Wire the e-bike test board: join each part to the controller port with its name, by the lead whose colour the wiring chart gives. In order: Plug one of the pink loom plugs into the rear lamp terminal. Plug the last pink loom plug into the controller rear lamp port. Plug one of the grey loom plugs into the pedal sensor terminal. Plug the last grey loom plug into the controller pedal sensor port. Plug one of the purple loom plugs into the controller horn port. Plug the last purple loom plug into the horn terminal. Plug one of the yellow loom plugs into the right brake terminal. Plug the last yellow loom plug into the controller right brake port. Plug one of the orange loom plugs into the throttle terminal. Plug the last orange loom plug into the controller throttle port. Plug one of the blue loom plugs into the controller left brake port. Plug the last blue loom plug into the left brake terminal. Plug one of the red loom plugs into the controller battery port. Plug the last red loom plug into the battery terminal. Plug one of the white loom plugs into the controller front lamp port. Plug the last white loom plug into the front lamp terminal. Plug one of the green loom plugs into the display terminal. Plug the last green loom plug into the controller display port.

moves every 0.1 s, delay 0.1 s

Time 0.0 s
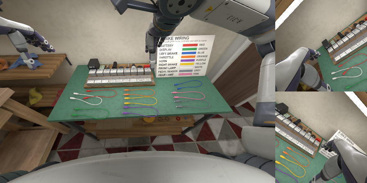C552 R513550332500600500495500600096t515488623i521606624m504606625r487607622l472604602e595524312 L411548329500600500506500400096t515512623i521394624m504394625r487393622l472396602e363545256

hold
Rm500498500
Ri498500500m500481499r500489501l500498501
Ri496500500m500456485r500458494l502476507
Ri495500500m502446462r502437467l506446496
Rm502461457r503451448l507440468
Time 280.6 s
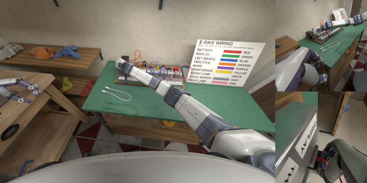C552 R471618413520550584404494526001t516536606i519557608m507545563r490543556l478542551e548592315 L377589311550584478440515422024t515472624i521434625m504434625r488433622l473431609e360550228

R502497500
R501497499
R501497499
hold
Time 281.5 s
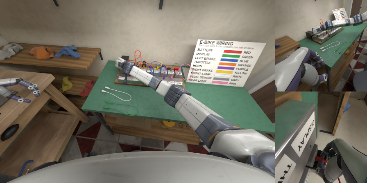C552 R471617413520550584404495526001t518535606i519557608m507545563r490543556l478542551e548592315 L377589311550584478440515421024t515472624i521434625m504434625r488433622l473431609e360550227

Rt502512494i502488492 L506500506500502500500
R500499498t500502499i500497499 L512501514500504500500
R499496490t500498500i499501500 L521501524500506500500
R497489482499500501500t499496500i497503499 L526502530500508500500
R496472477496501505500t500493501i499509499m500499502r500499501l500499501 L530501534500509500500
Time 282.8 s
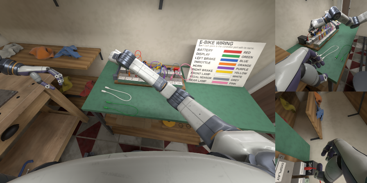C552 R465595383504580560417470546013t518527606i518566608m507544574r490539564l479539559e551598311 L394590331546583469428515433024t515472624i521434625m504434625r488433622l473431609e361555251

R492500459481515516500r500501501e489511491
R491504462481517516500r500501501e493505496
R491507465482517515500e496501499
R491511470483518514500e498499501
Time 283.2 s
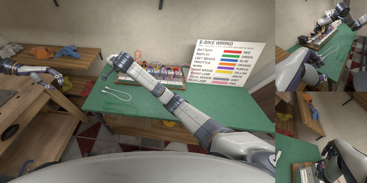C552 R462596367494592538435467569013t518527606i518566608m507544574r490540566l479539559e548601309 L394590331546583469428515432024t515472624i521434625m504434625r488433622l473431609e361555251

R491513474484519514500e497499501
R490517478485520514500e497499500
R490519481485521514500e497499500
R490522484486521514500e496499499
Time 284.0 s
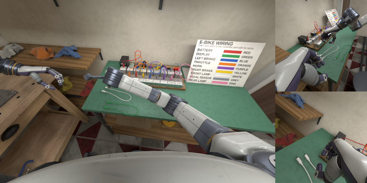C552 R454610350470595511493486599013t518527606i518566608m507544574r490540566l479539559e546602309 L394590331546583470428515433024t515472624i521434625m504434625r488433622l473431609e361555251

R492512489491518512500e496495504
R494507492493514509500e497492505
R495503495495510507500e498491506
R497500497497506504500e499493504
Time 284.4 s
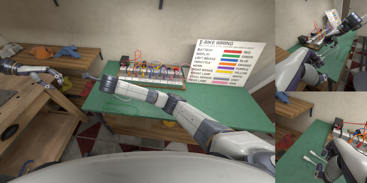C552 R451614346459591509516498599013t518527606i518566608m507544574r490540566l479539559e545599310 L394590331546583469428515433024t515472624i521434625m504434625r488433622l473431609e361555251

R499500499
hold
hold
B500501499
B502510492
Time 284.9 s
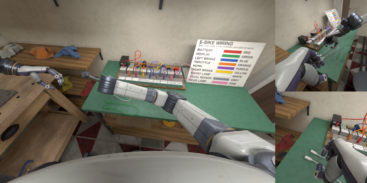C552 R450614346457590509520500598013t518527606i518566608m507544574r490540566l479539559e545598311 L394590331546583470428515433024t515472624i521434625m504434625r488433622l473431609e361555251

B505524481
B506536472
B505537471
B504528478
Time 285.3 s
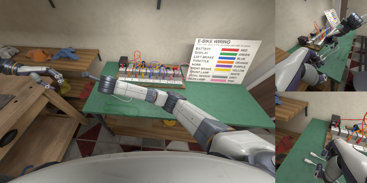C552 R450614346457590509519500598013t518527606i518566608m507544574r490540566l479539559e544598310 L394590331546583469428515433024t515472624i521434625m504434625r488433622l473431609e359555252

hold
hold
hold
hold
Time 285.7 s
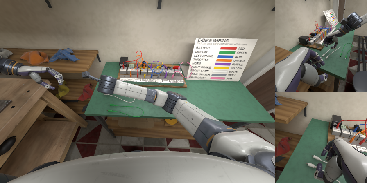C552 R450614346457590509520500598013t518527606i518566608m507544574r490540566l479539559e545598311 L394590331546583469428515433024t515472624i521434625m504434625r488433622l473431609e361555251

hold
hold
hold
hold
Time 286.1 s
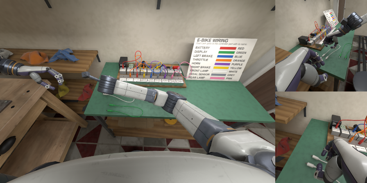C552 R450614346457590509519500598013t518527606i518566608m507544574r490540566l479539559e545598311 L394590331546583469428515432024t515472624i521434625m504434625r488433622l473431609e362555251

R495504500e498495503
R488510501e496490506
R483518502e493487507
R484523503e492488506
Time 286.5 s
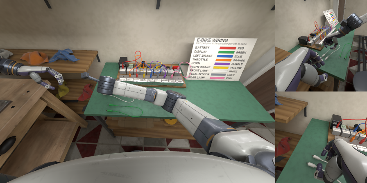C552 R447616346457590509519500598013t518527606i518566608m507544574r490540566l479539559e543595312 L394590331546583469428515432024t515472624i521434625m504434625r488433622l473431609e361555251

R489528502e496489505
R494530501e500489506
R498529500e502490506
R500524500e501496503
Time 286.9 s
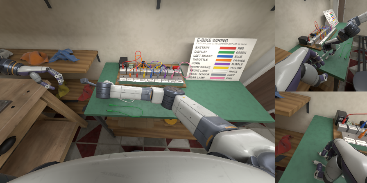C552 R443627347457590509520500598013t518527606i518566608m507544574r490540566l479539559e542591315 L394590331546583470428515433024t515472624i521434625m504434625r488433622l473431609e361555251

R500517500e501502499
R500512500e500504498
R500507499
R500505497
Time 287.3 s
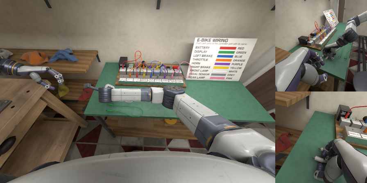C552 R443634347457590509519500598013t518527606i518566608m507544574r490540566l479539559e543592314 L394590331546583470428515433024t515472624i521434625m504434625r488433622l473431609e361555251

R499504496
R499504495
R499503495
R499503495
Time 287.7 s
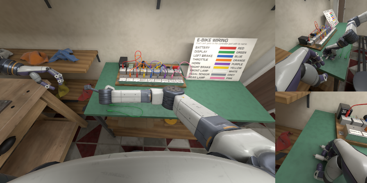C552 R443635345457590509519500598013t518527606i518566608m507544574r490540566l479539559e542593314 L394590331546583469428515433024t515472624i521434625m504434625r488433622l473431609e361555251

R499501497
R499501498
hold
hold
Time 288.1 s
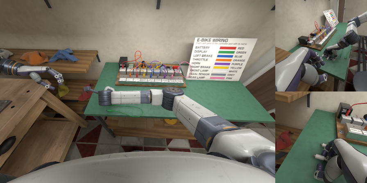C552 R443636344457590509519500598013t518527606i518567608m507544574r490540566l479539559e542593313 L394590331546583470428515432024t515472624i521434625m504434625r488433622l473431609e361555251

hold
Rt500505500i500495500
hold
Ri500495500
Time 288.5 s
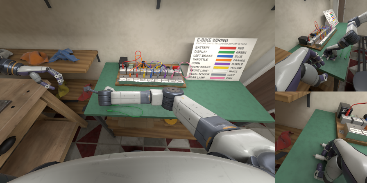C552 R442636344457590509519500598010t518530606i518564608m507544574r490540566l479539559e542593313 L394590331546583470428515432024t515472624i521434625m504434625r488433622l473431609e361555251

Ri501495500
Ri501495500
Rt500502500i501495500
Rt499503500i500495500
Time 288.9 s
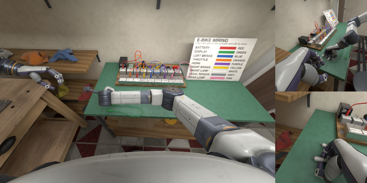C552 R442636344457590509519500598004t518532606i519559608m507544574r490540566l479539559e542593313 L394590331546583470428515432024t515472624i521434625m504434625r488433622l473431609e361555251

Rt500502499i500497499
Rt501509495i502491494m500500498r500500498l500500498
Rt502516490i503485489m500500497r500500497
R500500500t501514493i502487492m500500497r500500497l501500497
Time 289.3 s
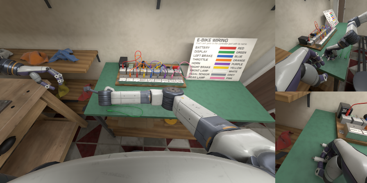C552 R443636344457590509519500598001t518534606i519556607m507544573r490540564l479539558e542593313 L394590331546583469428515432024t515472624i521434625m504434625r488433622l473431609e361555251

Rt500508496i500492496m500500497r500500497
Rt500507497i500493497m500500497r500500497l501501498
Rm500500497r500500497l500501498
Rt501507496m500500497r500500497l500500498
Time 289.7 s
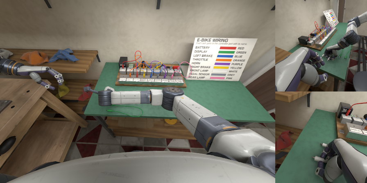C552 R443636344457590509519500598001t518534606i519556607m507544569r490540561l479540555e542593313 L394590331546583470428515432024t515472624i521434625m504434625r488433622l473431609e361555251

Rm500500497l500500498
R500497500m500500497r500501497l500501498
R500492500
R500481500500499500500m500501498l500501498
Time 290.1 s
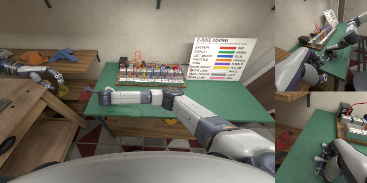C552 R443635344457590509519500598001t518534606i519556607m507544565r490541557l479541552e542593313 L394590331546583469428515432024t515472624i521434625m504434625r488433622l473431609e361555251

R499468500500497500500m500501498r499501499e501485508
R498453500501494499500e502465517
R495439501501490499500e503446523
R493430503501486498500t500508496i501492496r500502499l500501500e504433524
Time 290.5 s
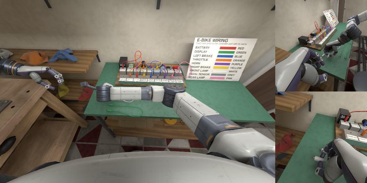C552 R442622344457590507514499599002t518534606i519557607m507545563r490542556l478541551e543581319 L394590331546583470428515433024t515472624i521434625m504434625r488433622l473431609e361555251

R491427505501483498500t501510494i502491494e504429519
R489425507502480498500t500508496i501493496e506424514
R487425509502478498500t501510494i501491495e505425507 Le500502500
R487424510503477498500t501512493i501489494e503432501
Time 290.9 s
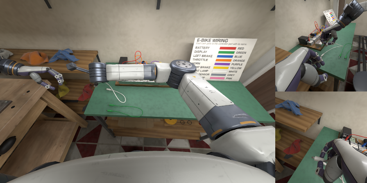C552 R438593346459591499491497600002t518534606i519556607m507545563r490543556l478542551e544553325 L394590331546583469428515432024t515472624i521434625m504434625r488433622l473431609e361555251

R487423511503477498500t501514492i502488493e502435495
R489425510503478498500t502515491i502486491e498440491
R491424509503479498500t502517489i500484489e497441486
R493425506504481499500t503515491i502486491e495448484
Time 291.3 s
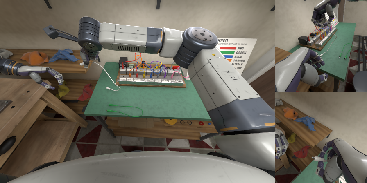C552 R434565350463593491462494592001t518535605i519556607m507545563r490543556l478542551e544529322 L394590331546583470428515433024t515472624i521434625m504434625r488433622l473431609e361555251

R496424504505483499500t501511494i502490494m500501499l500500499e493453482
R501428500505487499500t501506497i501494497e493468486
R509436497504491499500e498477489
R519449494504494499500l501500500
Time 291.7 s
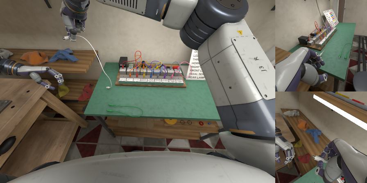C552 R433536351467594490444489582002t519535606i519557607m507546562r490543555l478542550e542515316 L394590331546583470428515433024t515472624i521434625m504434625r488433622l473431609e361555251

R529462493504496499500
R536476490505497499500
R539488490505498498500
R542496489505499498500t500508496i501492496m500499501l500500501
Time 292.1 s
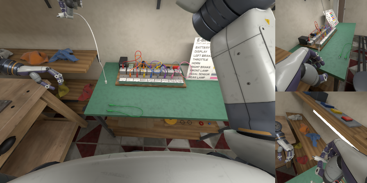C552 R444522348469595494439485578002t519535606i519557607m507546562r490543555l478542550e553510315 L394590331546583470428515432024t515472624i521434625m504434625r488433622l473431609e361555251

R547500488505499498500t501510495i502491495e550498497
R556501485505499498500t501512494i502489494e558499494
R566501483505499498500t501513492i502487492e565503490
R572502481505499497500t502515491i503486491e568507485
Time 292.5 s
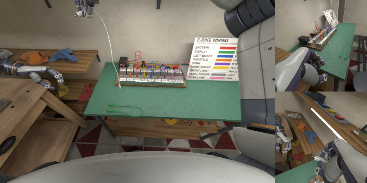C552 R464522343471596501438481576001t519535606i519556607m507545563r490544556l478542551e575510313 L394590331546583470428515432024t515472624i521434625m504434625r488433622l473431609e362555251

R575502481505499497500t502517490i503484490e569510480
R575501481506500497500e567513475
R575501481506500497500t502519489i504482489e565516470
R575501480506500496500e562519465
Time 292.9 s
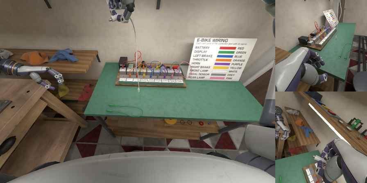C552 R492523336474596509437476574000t519535605i519556607m507545563r490544556l478542551e601515304 L394590331546583470428515432024t515472624i521434625m504434625r488433622l473431609e361555251

R576501480506499496500e559522460
R576501481507499496500e555526456
R575502481507500496500e551528452
R572502482507500495500e544529451
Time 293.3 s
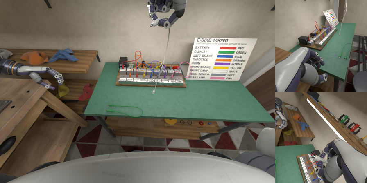C552 R522523329478596518436472571000t519535606i519556608m507545563r490544556l478542551e623525287 L394590331546583470428515432024t515472624i521434625m504434625r488433622l473431609e361555251

R566501483507499495500e537528451
R558502485507499494500
R548504487508499494500
R542510492508499494500
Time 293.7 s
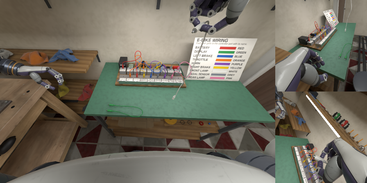C552 R546524323483595527434469568000t519535606i519556608m507545563r490544556l478542551e635535270 L394590331546583470428515432024t515472624i521434625m504434625r488433622l473431609e361555251

R540518498508498494500t501518490i503484490
R538529513509498493500t501513493i503488493m500501499l500500499
R535541532510497492500t500509496i501492496
R529553547512496490500
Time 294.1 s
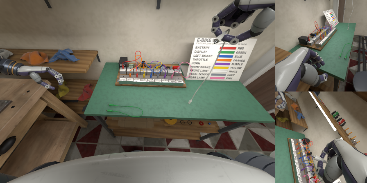C552 R562532325490592538429466562001t518535606i519556608m507545562r490544555l478542550e641545255 L394590331546583470428515432024t515472624i521434625m504434625r488433622l473431609e361555251

R521561553514495488500t501510495i502491495l501500500
R513566552518493485500t501512493i502489493m500499501l501500501
R509568548520491483500t502514492i503487492
R508569545521490481500t501516491i503485491
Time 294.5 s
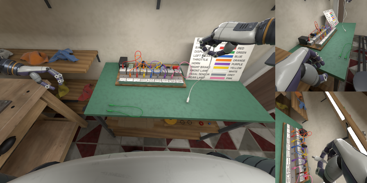C552 R570556345501583555419468550001t518535606i519556608m507545562r490544555l478542550e642550250 L394590331546583470428515432024t515472624i521434625m504434625r488433622l473431609e361555251

R509569543521490479500t502518489i504484489
R508569542520490478500t502520488i504482488
R508568540519490479500
R507567538517490481500t502519488e495511528
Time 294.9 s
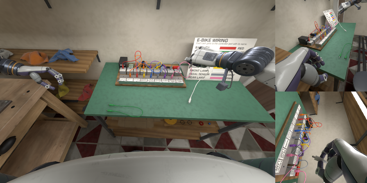C552 R574581363513564576407482531000t518535606i519556608m507545563r490544556l478542551e641553256 L394590331546583470428515433024t515472624i521434625m504434625r488433622l473431609e361555251

R507565535514491483500e493514529
R506557530510493486500e491518529
R505548525507496490500e491523524
R503534519504498495500
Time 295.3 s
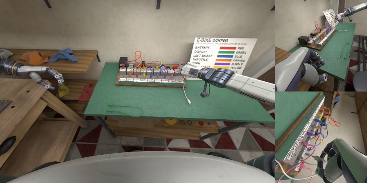C552 R577604376516547587402498519000t518535606i519556608m507545563r490544556l478542551e638559266 L394590331546583469428515433024t515472624i521434625m504434625r488433622l473431609e361555251

R502521512
R501510506t501515491i503485491
Rt501511494i502489494m500501499r500500499l500500499
Rt500509495i501491495
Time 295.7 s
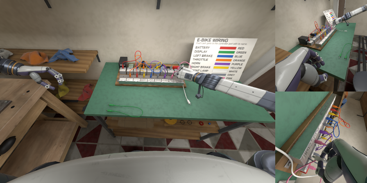C552 R578612380516544588402500518000t518535606i519556608m507545563r490544556l478542551e636563269 L394590331546583469428515433024t515472624i521434625m504434625r488433622l473431609e361555251

hold
Rl500500501
hold
hold
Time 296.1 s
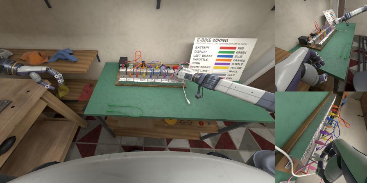C552 R578612380516544588402500518002t518535606i518556608m507546562r490543555l477542550e636563269 L394590331546583470428515433024t515472624i521434625m504434625r488433622l473431609e361555251

hold
R499499500
hold
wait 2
R500501501501500504500
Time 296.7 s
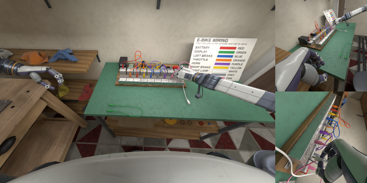C552 R577612380516544588402500518002t518535606i518556608m507546562r490543555l477542551e636563269 L394590331546583470428515432024t515472624i521434625m504434625r488433622l473431609e361555251

R500503502502500507500
R501505502502499509500
R501505501502500509500
R501504501501500506500
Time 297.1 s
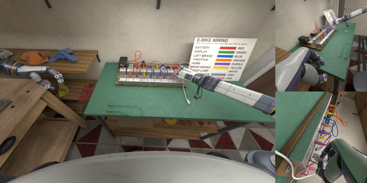C552 R577613381511544589402489517002t518535606i518556608m507546562r490543555l477542551e636568267 L394590331546583470428515432024t515472624i521434625m504434625r488433622l473431609e361555251

R501505500
R501503501
R500505500
R499504500
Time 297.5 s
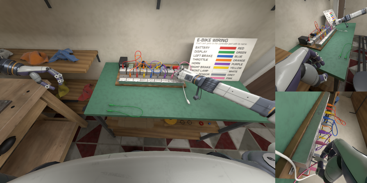C552 R578615381510544589402487517002t518535606i518556608m507546562r490543555l477542551e636571267 L394590331546583470428515432024t515472624i521434625m504434625r488433622l473431609e361555251

R500503500
hold
Rt502510495i502490495m500499501r500500501
R500502500t502512494i502488493
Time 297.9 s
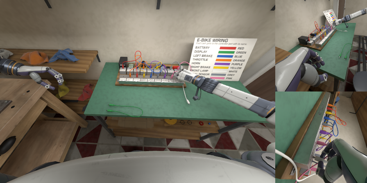C552 R578615381510543589402487517001t517535606i518556608m507545562r490543555l477542551e636571267 L394590331546583470428515433024t515472624i521434625m504434625r488433622l473431609e361555251

Rt502514493i503487492
Rt502516491i501485490
Rt503518490i500483488
Rt504519488i503482487
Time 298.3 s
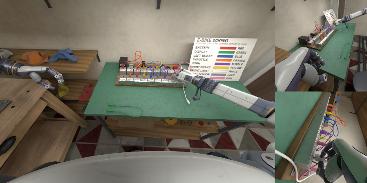C552 R577615381510544589402487518000t517535606i519556608m507545563r490543556l477542551e636572267 L394590331546583470428515432024t515472624i521434625m504434625r488433622l473431609e361555251

hold
Ri504482488
hold
R500503500
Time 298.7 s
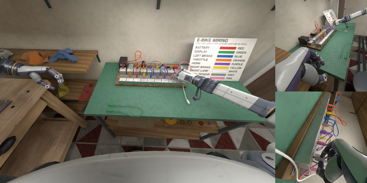C552 R578615381510544589402487518000t517535606i519556608m507545563r490543556l477542551e636571267 L394590331546583470428515433024t515472624i521434625m504434625r488433622l473431609e361555251

R499505499
R498507498
R498508498
R499509498
